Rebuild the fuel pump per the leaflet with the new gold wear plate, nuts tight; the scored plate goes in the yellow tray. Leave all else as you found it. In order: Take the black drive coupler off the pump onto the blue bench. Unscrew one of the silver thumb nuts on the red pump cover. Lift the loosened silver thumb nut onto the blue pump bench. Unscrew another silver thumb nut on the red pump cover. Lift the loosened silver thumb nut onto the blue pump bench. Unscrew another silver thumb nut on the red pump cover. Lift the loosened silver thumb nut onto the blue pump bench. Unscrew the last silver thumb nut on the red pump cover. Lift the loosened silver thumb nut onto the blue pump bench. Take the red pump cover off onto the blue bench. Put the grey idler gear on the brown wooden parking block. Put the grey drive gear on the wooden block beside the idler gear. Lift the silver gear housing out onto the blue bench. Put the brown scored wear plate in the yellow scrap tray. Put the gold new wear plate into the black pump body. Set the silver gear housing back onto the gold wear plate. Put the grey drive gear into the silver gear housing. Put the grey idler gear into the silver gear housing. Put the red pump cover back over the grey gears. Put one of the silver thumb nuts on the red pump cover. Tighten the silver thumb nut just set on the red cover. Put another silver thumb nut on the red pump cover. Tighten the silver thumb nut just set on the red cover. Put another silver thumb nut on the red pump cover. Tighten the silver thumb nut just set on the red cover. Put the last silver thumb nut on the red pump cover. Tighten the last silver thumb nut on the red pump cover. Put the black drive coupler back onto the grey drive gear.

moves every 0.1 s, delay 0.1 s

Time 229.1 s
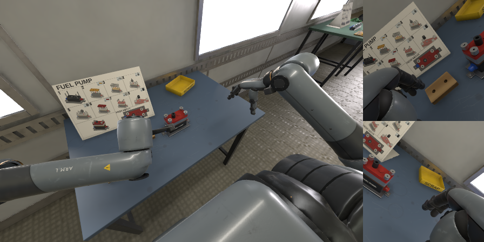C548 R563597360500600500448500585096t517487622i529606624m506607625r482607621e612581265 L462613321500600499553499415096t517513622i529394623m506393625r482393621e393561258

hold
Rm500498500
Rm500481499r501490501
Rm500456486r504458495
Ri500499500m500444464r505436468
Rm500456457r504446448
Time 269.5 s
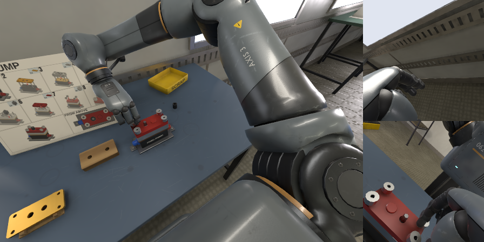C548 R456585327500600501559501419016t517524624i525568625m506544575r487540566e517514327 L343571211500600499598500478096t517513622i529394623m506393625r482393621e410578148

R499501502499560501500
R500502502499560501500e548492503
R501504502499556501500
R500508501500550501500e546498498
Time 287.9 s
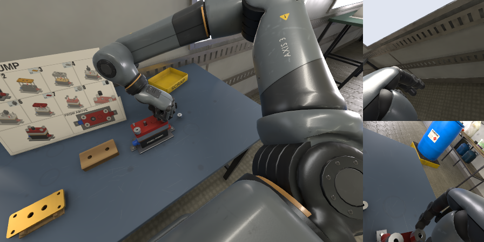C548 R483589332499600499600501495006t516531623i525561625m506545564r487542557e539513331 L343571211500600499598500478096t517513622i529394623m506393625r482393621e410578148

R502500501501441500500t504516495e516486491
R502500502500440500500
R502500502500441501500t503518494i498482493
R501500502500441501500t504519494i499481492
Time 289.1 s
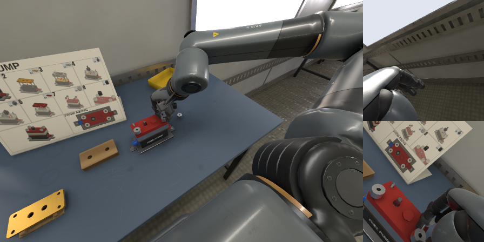C548 R483588334502600500425502566006t516531623i525561625m506545564r486542556e588522314 L343571211500600499598499478096t517513622i529394623m506393625r482393621e410578148

Rt500499500
R500500500t500498500i500501500
Rt500498500i500501500
Rt500496500i500504500
hold
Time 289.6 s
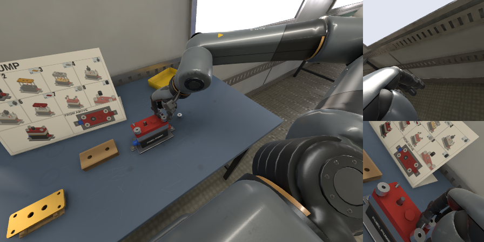C548 R483588334500600500421500561010t516528623i525564625m506545564r486542556e590523313 L343571211500600499598500478096t517513622i529394623m506393625r482393621e410578148

Rm500500501r500500501
Ri500502500m500499505r500499505
R500495500500502500500m500498507r500497506
R501491500500506500500m500499507r500498507
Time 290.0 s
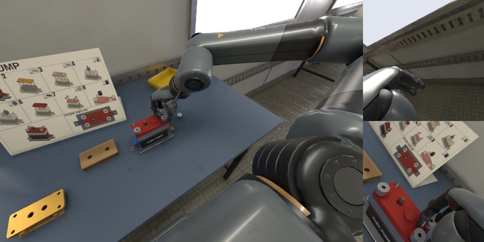C548 R483588334500600500421500561014t516525623i525567625m506544565r487542558e590523313 L343571211500600499598500478096t517513622i529394623m506393625r482393621e410578148

R501493499500518500500m500500506r500499505
R501497499500532500500m500501504r500500504e481483510
R500498499500544499500m500501503
R500497499500551499500r500500502
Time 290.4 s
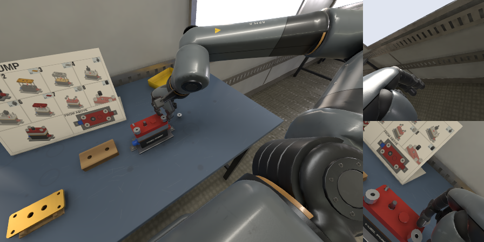C548 R484586334500600499440501580015t516525623i525568625m506543573r487540565e586520315 L343571211500600499598500478096t517513622i529394623m506393625r482393621e409578148

R500498499500556500500e442471521
R500499499501558499500t501499500
R501499499501559498500
R500500498501559499500e443491511
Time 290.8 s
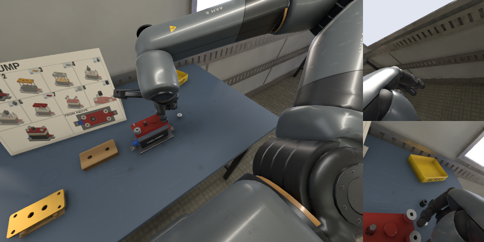C548 R484585333499600499516502599015t516525623i525568625m506544575r487540567e564509323 L343571211500600499598500478096t517513622i529394623m506393625r482393621e410578148

R499500498500560499500
R499500498500560499500e460503507
R499501498500560499500e468500502
R498500499500559499500e478501501
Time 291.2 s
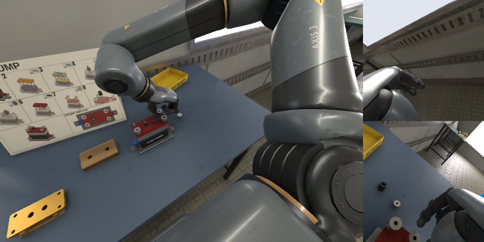C548 R484585332499600500587501550016t517524623i525568625m506544575r487540567e544507327 L343571211500600499598500478096t517513622i529394623m506393625r482393621e410578148

R498499500499559500500
R498500500499559500500
R499501501499559500500e509510506
R498501502500559500500
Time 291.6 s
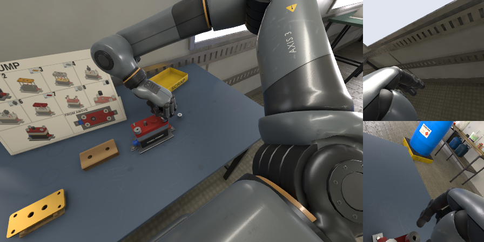C548 R483585332500600500593500464016t517524623i525568625m506544575r487540567e539510329 L343571211500600499598500478096t517513622i529394623m506393625r482393621e410578148

R498500502500560500500
R499500502500560501500
R500500502500559501500
R501500502499559501500
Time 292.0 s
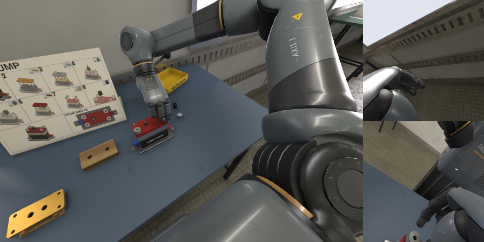C548 R482585333501600501531501405016t517524623i525568625m506544575r487540567e549513330 L343571211500600499598499478096t517513622i529394623m506393625r482393621e410578148

R500501502499560501500
R500503502500560501500e554513484
R501506501500555501500
R501509501500549501500
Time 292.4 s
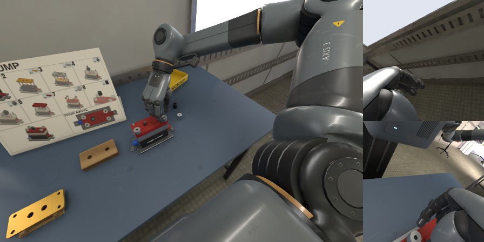C548 R482586333502600500447501415016t517524623i525568625m506544575r487540567e569517326 L343571211500600499598499478096t517513622i529394623m506393625r482393621e410578148

R501508501500532501500t500504500i500496500
hold
Ri500496500
R499500500501500501500t500503500i500495500
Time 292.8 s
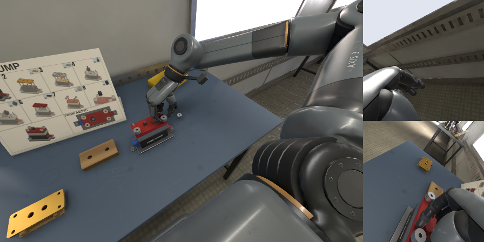C548 R482589334501600499413500451012t517526623i525566625m506544575r487540567e580520320 L343571211500600499598500478096t517513622i529394623m506393625r482393621e409578148

Rt500503500
R500500500500499500500t500500501
R500500500500487500500t500505499i499494498m500500499r500500499
R500500499500469500500t502515496i499485494m500500497r500500497
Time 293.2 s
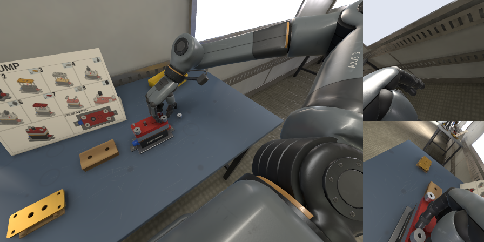C548 R482589334500600500413500450009t517528624i525563625m506544575r487540567e580520320 L343571211500600499598500478096t517513622i529394623m506393625r482393621e410578148

R500501499500454500500t502524491i498476489
R499500499500445500500m500500497r500500497
R499500499500442500500t503524491i498476489m500500497r500500497
R499499498500441500500t505523492i498476489m500500497r500500497
